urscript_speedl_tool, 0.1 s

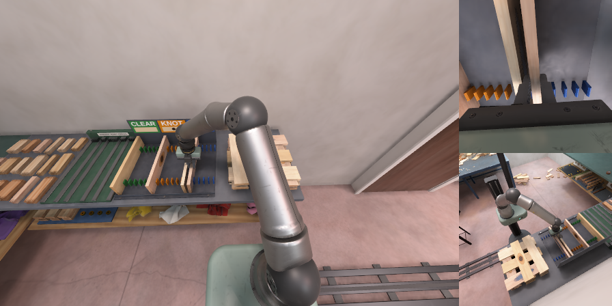R -200 654 500, -6 100 0, 100 6 3, 15. Base. Camera 738, 0 74 67, 100 0 0

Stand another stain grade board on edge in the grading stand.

speedl(in_tool([-0.003, 0.004, 0.000, 0.00, 0.00, 0.00]), a=5)
rq_move(196)
set_base([0.000, 0.000, 0.00])
